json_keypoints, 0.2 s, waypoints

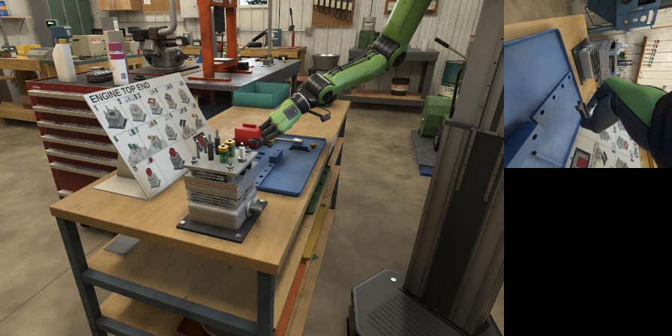R 468 -377 923, 40 -63 -67, 83 55 -2, 5, tips 15 34 124, 16 63 125, 7 45 63, -10 43 55. Base. Camera 969 365 1240, -48 -77 -42, -85 53 -1
{"arm": {"points": [420.8, -302.0, 1003.3, 458.0, -384.1, 923.1, 478.9, -370.2, 922.5], "thumb": [15.3, 33.7, 124.1], "index": [16.2, 62.8, 125.1], "middle": [6.9, 44.7, 62.8], "ring": [-10.0, 43.4, 55.3]}, "base": [0.0, 0.0, 0.000]}

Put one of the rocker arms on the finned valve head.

{"arm": {"points": [500.8, -263.2, 1047.8, 544.1, -340.1, 965.8, 560.1, -328.1, 965.4], "thumb": [16.4, 45.4, 120.1], "index": [17.6, 51.2, 121.6], "middle": [6.8, 44.8, 63.6], "ring": [-10.0, 42.4, 56.1]}, "base": [0.0, 0.0, 0.001]}
